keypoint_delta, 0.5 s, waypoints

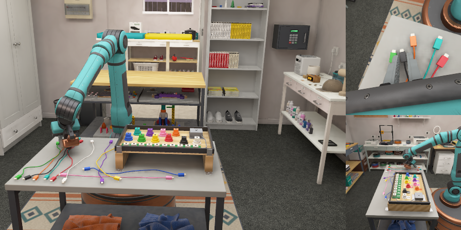R -480 546 1388, -31 80 52, 85 0 52, 16. Camera 568, 1 29 96, 100 -2 0

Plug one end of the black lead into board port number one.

R500503500513500508486500492
